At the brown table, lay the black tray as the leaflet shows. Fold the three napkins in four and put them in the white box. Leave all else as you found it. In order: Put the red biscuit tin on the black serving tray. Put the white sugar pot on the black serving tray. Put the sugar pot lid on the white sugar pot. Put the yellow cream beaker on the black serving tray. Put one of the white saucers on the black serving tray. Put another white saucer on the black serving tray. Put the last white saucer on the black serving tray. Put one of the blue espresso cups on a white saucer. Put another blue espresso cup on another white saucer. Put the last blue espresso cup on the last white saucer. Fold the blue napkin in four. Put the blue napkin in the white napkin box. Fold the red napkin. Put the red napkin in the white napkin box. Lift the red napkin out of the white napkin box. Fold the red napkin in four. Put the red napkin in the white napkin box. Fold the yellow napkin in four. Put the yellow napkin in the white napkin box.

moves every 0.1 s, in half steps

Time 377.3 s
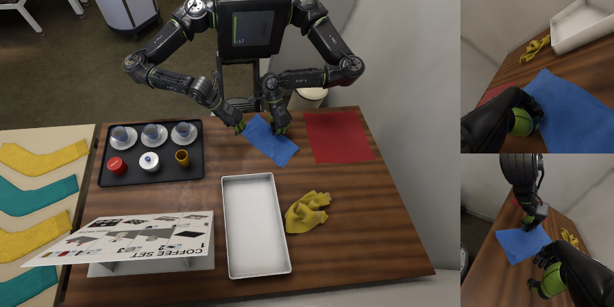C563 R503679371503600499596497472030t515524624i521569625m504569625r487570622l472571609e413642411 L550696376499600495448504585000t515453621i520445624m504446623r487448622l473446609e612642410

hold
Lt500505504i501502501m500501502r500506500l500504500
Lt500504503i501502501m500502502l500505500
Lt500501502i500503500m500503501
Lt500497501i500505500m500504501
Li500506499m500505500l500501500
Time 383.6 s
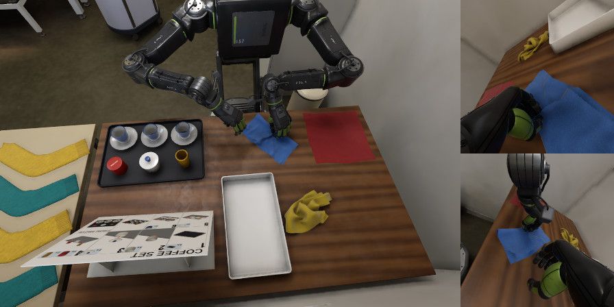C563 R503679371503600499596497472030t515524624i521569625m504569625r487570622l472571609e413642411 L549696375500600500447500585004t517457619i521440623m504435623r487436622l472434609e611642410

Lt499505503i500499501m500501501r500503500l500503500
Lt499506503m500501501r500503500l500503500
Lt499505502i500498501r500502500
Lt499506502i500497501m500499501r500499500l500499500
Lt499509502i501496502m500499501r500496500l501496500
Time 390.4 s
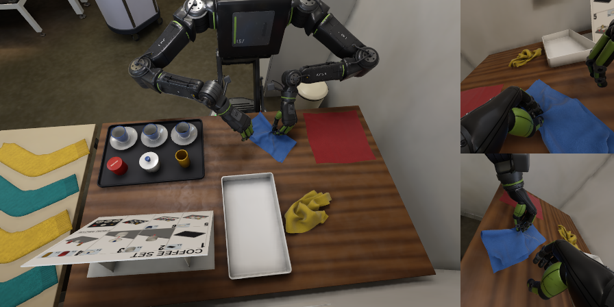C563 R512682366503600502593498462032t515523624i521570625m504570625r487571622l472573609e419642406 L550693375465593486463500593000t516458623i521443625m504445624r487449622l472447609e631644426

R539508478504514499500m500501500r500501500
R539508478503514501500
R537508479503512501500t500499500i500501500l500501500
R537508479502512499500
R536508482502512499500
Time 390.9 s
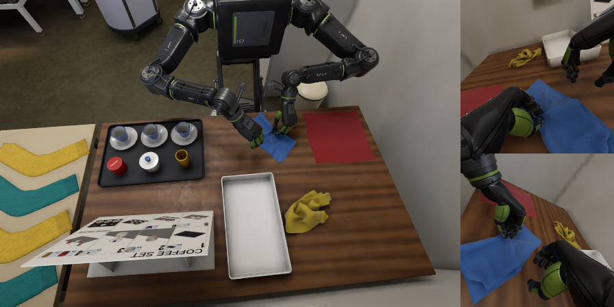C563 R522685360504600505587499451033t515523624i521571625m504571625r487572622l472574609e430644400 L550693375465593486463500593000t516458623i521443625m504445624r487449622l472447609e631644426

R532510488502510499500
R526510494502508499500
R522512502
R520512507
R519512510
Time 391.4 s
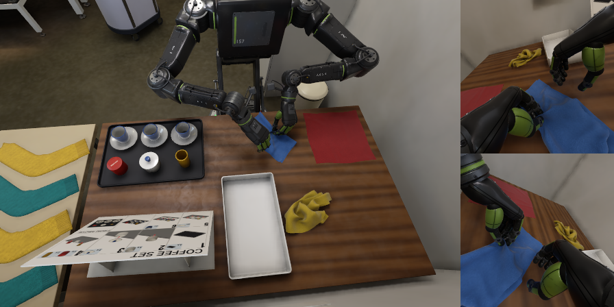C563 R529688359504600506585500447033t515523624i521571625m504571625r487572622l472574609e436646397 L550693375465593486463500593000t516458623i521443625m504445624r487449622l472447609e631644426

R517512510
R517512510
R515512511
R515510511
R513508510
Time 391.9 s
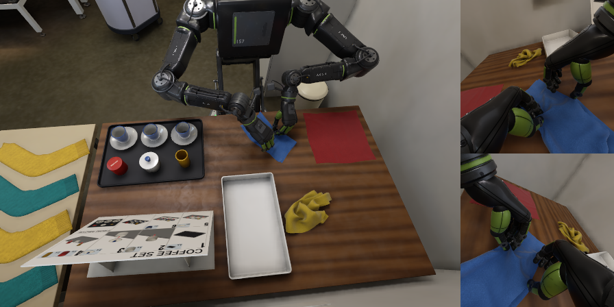C563 R534692362504600506585500447033t515523624i521571625m504571625r487572622l472574609e440649396 L550693375465593486463500593000t516458623i521443625m504445624r487449622l472447609e631644426

R507506506
R504504505
hold
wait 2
R498498501
R498502501
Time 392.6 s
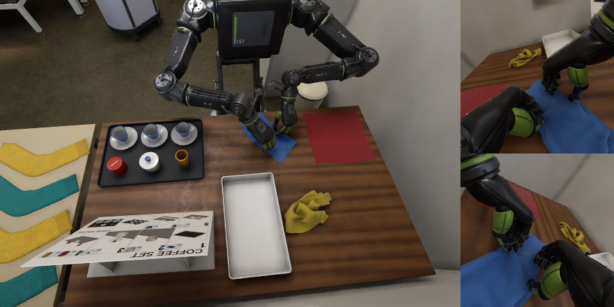C563 R535693362504600506585499447033t515523624i521571625m504571625r487572622l472574609e441650396 L550693375465593486463500593000t516458623i521443625m504445624r487449622l472447609e631644426

R498506501500502500500
R499510503
R501510502
R500510500
R500510500
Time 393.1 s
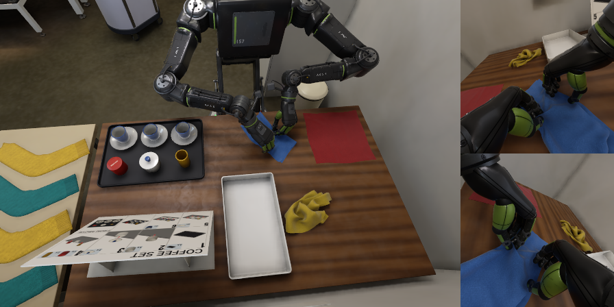C563 R535696362504600506585500447033t515523624i521571625m504571625r487572622l472574609e441651397 L550693375465593486463500593000t516458623i521443625m504445624r487449622l472447609e631644426

R499508503
R499506503
R499504503
R499504503
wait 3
Rt500501500
Rt500505499i500498499m500499500r500494500l500494500
Rt501515497i500493499m500497500
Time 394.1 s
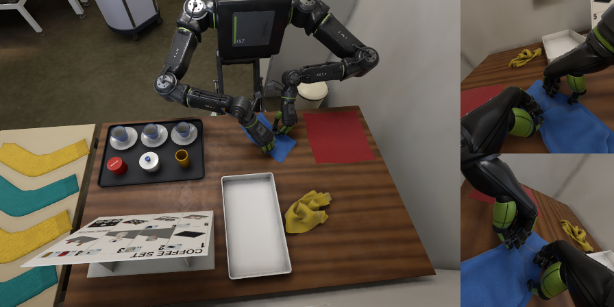C563 R535697362504600505585499447032t515523624i521570625m504570625r487570622l472572609e441652397 L550693375465593486463500593000t516458623i521443625m504445624r487449622l472447609e631644426

Rt502523494i499488498m501494499
R497504503500500500500t502521494i499489498m501494499r500498500l500498500
Rt501512496i500492498m500494499r500497500l500497500
Rt500500501i500498500m500497500r500496500l500495500
R498500501t499496502i500499500r500496500
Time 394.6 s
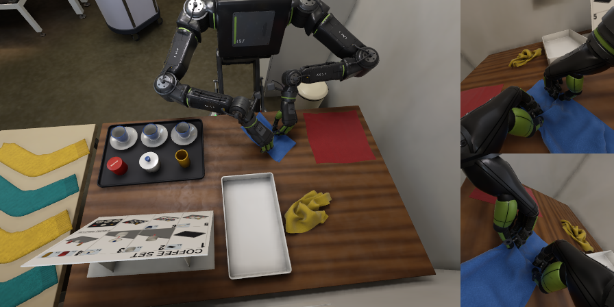C563 R535698362505600505585499447001t517545619i521559623m504562623r487563622l472565609e441652397 L550693375465593486463500593000t516458623i521443625m504445624r487449622l472447609e631644426

Rt499493503i500501501m500501501r500499500l500499500
Rt499488504i500505502m500503502r500503500l500504500
Rt499486504i500507502m500505502r500505500l500506500
Rt499489502i500507501r500505500
Rt499491502m499505502
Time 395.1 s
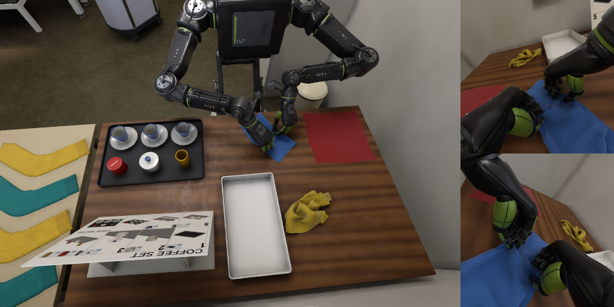C563 R535697362505600505585499447018t515532624i521565625m504565624r487566622l472569609e441652397 L550693375465593486463500593000t516458623i521443625m504445624r487449622l472447609e631644426

Rt499492501
Ri501500500
Rt500499500m500502501r500496500l500496500
Rt500501500i500499500m500501501r500495500l500495500
Rt501509498i499496499m500499500r500495500
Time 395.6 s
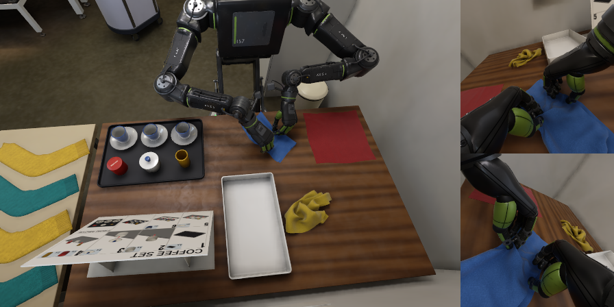C563 R535697362505600505585499447024t515528624i521567625m504566625r487564622l472566609e441652397 L550693375465593486463500593000t516458623i521443625m504445624r487449622l472447609e631644426

Rt501516496i499492498m500497499
Rt502522493i500489497m500494498l501499500
Rt502520493i500490497m500494499r500499500l501498500
Ri500492497m500495499r500498500l500497500
Rt501510496i500493498r500497500l500497500
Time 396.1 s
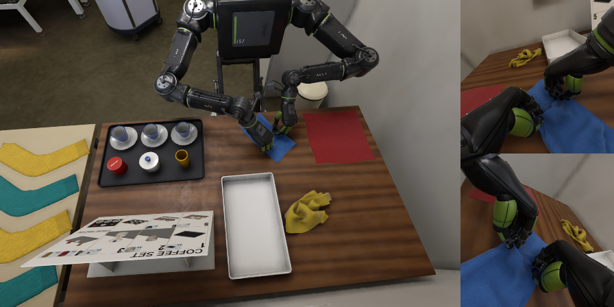C563 R535697362505600505585499447000t517545620i521559623m504560623r487561622l473563609e441652397 L550693375465593486463500593000t516458623i521443625m504445624r487449622l472447609e631644426

Rt500507497i500493498r500497500l500497500
Rt500504499i499495499m500498500r500497500
Rt500501500i499496500m500499501
Rt499498501i500498500l500499500
Rt499497501i500499500r500499500l500499500
Rt499496502r500499500l500498500
Rt499495502i500501500m500501501
hold
Rt500497501i500501501r500499500
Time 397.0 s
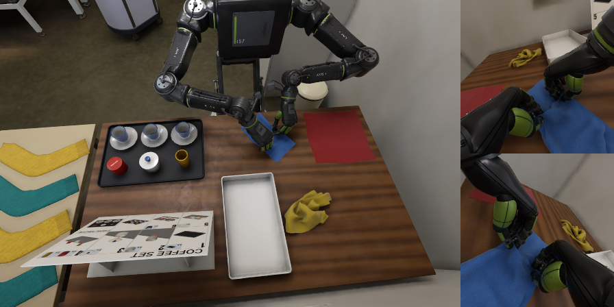C563 R535697362505600505585499447005t515539623i521559625m504559624r487556622l472557609e441652397 L550693375465593486463500593000t516458623i521443625m504445624r487449622l472447609e631644426

Ri500501501
Rt500497501
Rr500501500l500501500
Rt500497501r500503500l500503500
Rt500496501r500504500l500504500
Rt500498501i500498500m500499501r500502500l500502500
Rt500504499i500497499m500501501r500497500l500497500
Rt501512496i500493498m500499500
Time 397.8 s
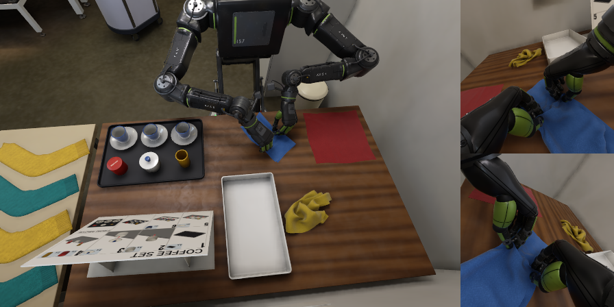C563 R535697362505600505585499447005t516538624i521558625m504558624r487558622l472560609e441652397 L550693375465593486463500593000t516458623i521443625m504445624r487449622l472447609e631644426

Rt502517494i500491497m500497499r500496500l500496500
hold
Rt501514494
Rt501514494m501497499
Ri499491497
Rt501514494
Rm500497499
Rr500499500
hold
Rl500499500
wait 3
R499500503
R499498503
R498494501
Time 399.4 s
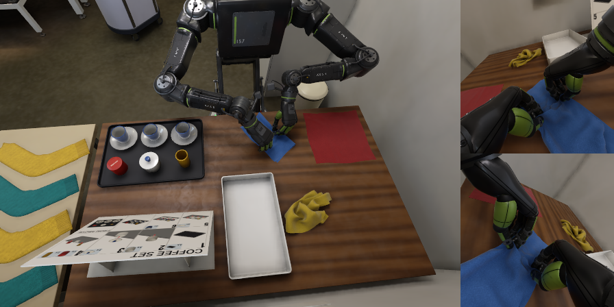C563 R535697362505600505585499447000t516543623i521557625m504557624r487553622l472555609e441652397 L550693375465593486463500593000t516458623i521443625m504445624r487449622l472447609e631644426

R498488501m500497499
R499484503499500498500 L499496503
R499484503496500495500e492492501 L499494503
R499486503494500491500m500497499 L498490501
R497486503493500488500 L498490501
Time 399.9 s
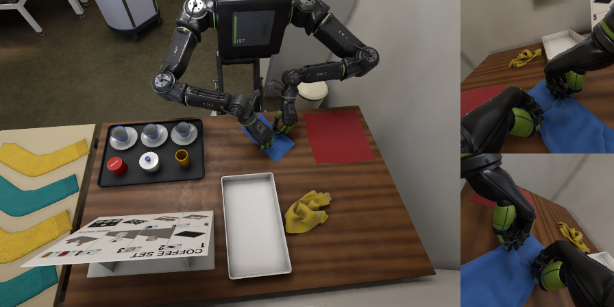C563 R535694362508600503584495447000t516543623i521557625m504557624r487553622l472555609e439651397 L550692375465593486463500593000t516458623i521443625m504445624r487449622l472447609e631643425

R497486503490500485500 L499490503
R496484501490498485500t501515494 L499486503501500497500
R497484503492498486500 L498484501502498493500
R496484501495498487500 L498482501503498490500
R496482501495498487500i499490496m500497499 L498482501505498490500
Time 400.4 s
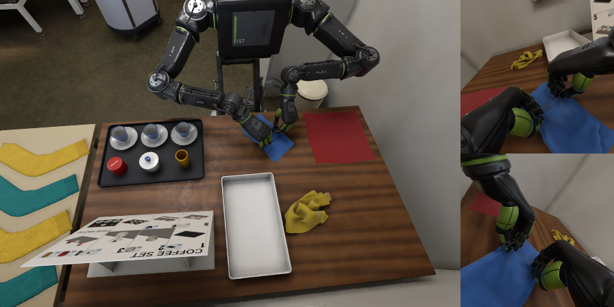C563 R535690362521598496583480449000t516543623i521557625m504557624r487553622l472555609e433653401 L550689375469594487462500592000t516458623i521443625m504445624r487449622l472447609e630641423

R496484501496498489500 L497482499505498490500e483480479
R497484503496496491500 L498482501506498487500e485478478
R499480503496496489500 L498480501506500487500e481480479
R498480501496498489500 L498480501505498490500e482480481
R496482501496498491500 L498482501505498490500e483486483
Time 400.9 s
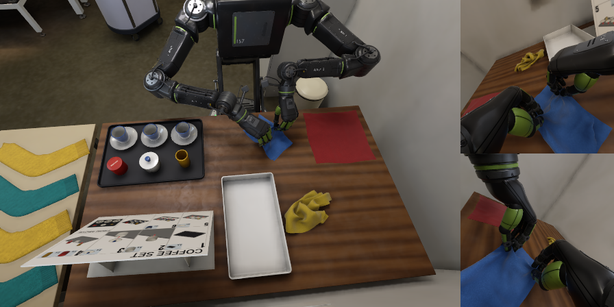C563 R534686362531595493582469452000t516543623i520557625m504557624r487553622l472555609e429654403 L550684375480598491460500592000t516458623i521443625m504445624r487449622l472447609e625636418

R497486503496496491500 L499482503505500490500e481488486
R499488503497496493500 L497484503505500490500e486488486
R501490502498498494500 L498490501502498493500e489490489
R501492502499500496500 L500494500500498496500
hold
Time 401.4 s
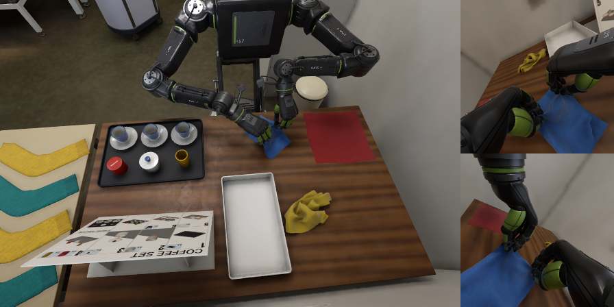C563 R534683362537592491581463455000t516543623i520557625m504557624r487553622l472555609e427654405 L550681375487599494459500591000t516458623i521443625m504445624r487449622l472447609e621633414

hold
hold
R499496503 L501496502
R499492503 L501492502
R501488502 L499488503
R501484502 L499484503
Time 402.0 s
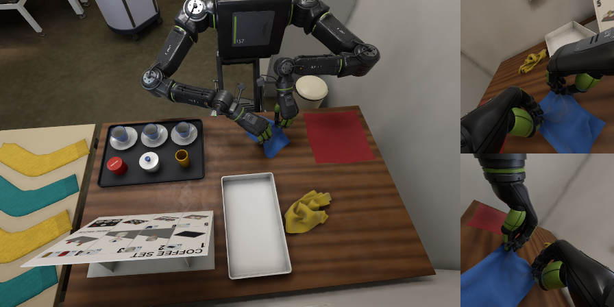C563 R534681362537592491581463454000t516543623i520557625m504557624r487553622l472555609e427654404 L550680375487599494459500591000t516458623i521443625m504445624r487449622l472447609e621633414

R501480502 L501480502
R499476503 L501476502502500499500
R499472503 L501472502
R500468500501500502500 L499470503
R501468502 L501468502
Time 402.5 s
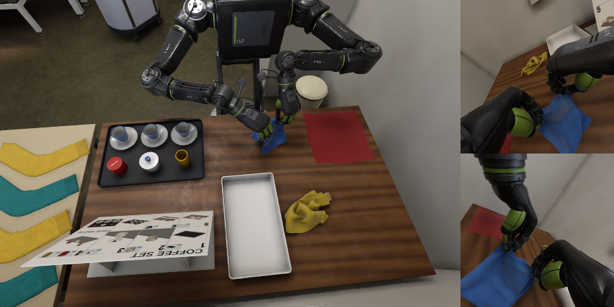C563 R534674362537593491581464454000t516543623i520557625m504557624r487553622l472555609e427650403 L550673376488599495459500591000t516458623i521443625m504445624r487449622l472447609e621629414

R501468502 L500468500499500498500
R499470503500502500500 L498470501
R497472503501504502500 L498470501500502500500
R496474501501506502500 L497474499502506499500
R494476502500508500500 L497478497500508500500
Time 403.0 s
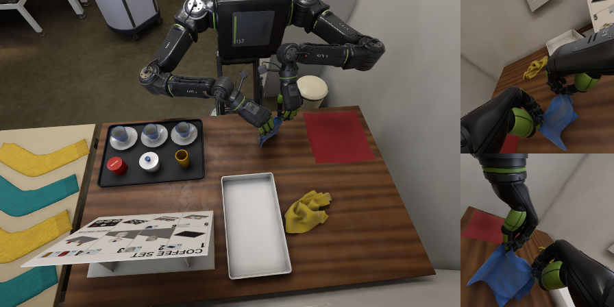C563 R534667362536593491580464451000t516543623i520557625m504557624r487553622l472555609e427647402 L549665375489599496462500593000t516458623i521443625m504445624r487449622l472447609e621626414

R492480501500510500500 L496482495500510500500
R488484503501512502500 L495484493500512500500
R486488501501514502500 L493486492500514500500e503488503
R486490501501516502500e493494503 L492490490500516500500
R486492501500518500500e493492503 L492490490500518500500
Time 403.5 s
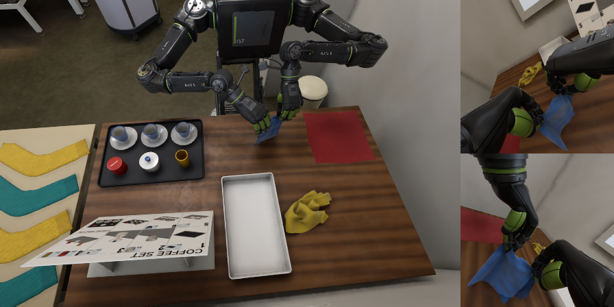C563 R530664361533593486573465441000t515543623i520557625m504557624r487553622l472555609e425645402 L548662372488599497475500597000t516458623i521443625m504445624r487449622l472447609e622623414

R486492503500518500500 L492490490498518501500
R484492504501518502500 L490492491498518501500
R484492502501518502500 L490494491500518500500
R484494502500518500500 L489494489500518500500
R486496501500520500500 L489494489500520500500
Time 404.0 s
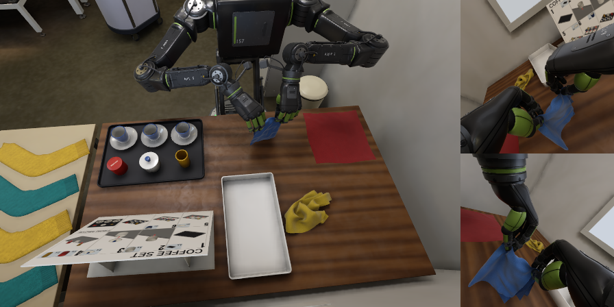C563 R525662361530593481561466429000t515543623i520557625m504557624r487553622l472555609e424645403 L545661369488599499492500600000t516458623i521443625m504445624r487449622l472447609e622623415

R486496503500520500500 L487496490500520500500
R486494503500518500500 L489496489499518503500
R484496504500518500500 L489496489499518503500
R484496504500520500500 L489498489500520500500
R486496503498518501500 L487498490500518500500
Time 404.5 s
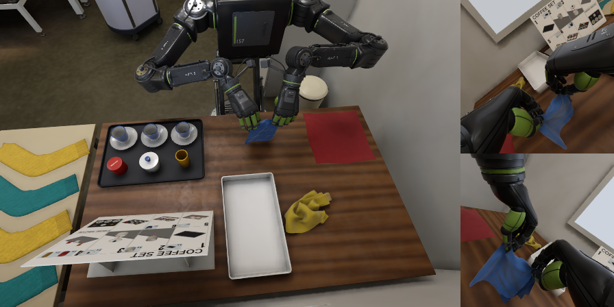C563 R521662362526593476546466418000t515543623i520557625m504557624r487553622l472555609e424646404 L542660366488599502511500599000t516458623i521443625m504445624r487449622l472447609e623624415

R490498502498516501500 L490496491500516500500
R490498502501514502500 L493496494500512500500
R493498503501510502500 L494498496498510501500
R495498504500506500500 L495498498498508501500
R497498503500504500500 L497498499500504500500
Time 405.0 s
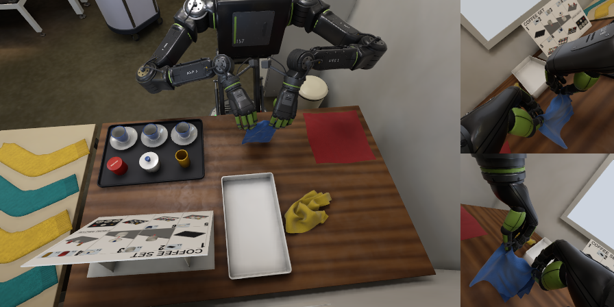C563 R519662362524593473538466414000t515543623i520557625m504557624r487553622l472555609e425647403 L540660364488599502521500598000t516458623i521443625m504445624r487449622l472447609e622625415

hold
R501498502
hold
hold
hold
